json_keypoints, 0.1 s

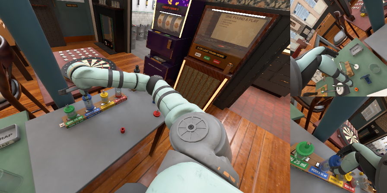R 568 -230 119, 0 0 -100, 94 -35 0, 33, tips 12 16 105, 18 62 105, 3 61 105. L 516 205 284, 0 0 -100, -100 0 0, 81, tips 13 10 103, 18 -89 104, 3 -90 105. Base. Head -52 37. Camera 118 -69 515, 40 -63 -67, -78 -61 11
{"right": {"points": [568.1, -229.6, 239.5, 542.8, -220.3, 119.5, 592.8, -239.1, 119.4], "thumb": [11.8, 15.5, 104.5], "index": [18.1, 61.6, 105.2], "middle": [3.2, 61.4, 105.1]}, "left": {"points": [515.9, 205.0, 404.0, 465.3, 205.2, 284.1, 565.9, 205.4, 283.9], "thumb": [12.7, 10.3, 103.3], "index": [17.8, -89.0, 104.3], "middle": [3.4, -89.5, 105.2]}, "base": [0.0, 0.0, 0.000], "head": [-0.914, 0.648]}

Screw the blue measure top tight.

{"right": {"points": [569.0, -228.8, 239.2, 554.7, -216.6, 119.1, 582.7, -243.2, 119.3], "thumb": [14.4, 35.9, 99.6], "index": [17.5, 48.8, 102.2], "middle": [3.5, 53.1, 103.1]}, "left": {"points": [516.0, 205.1, 403.7, 465.5, 205.2, 283.8, 566.1, 205.4, 283.6]}}
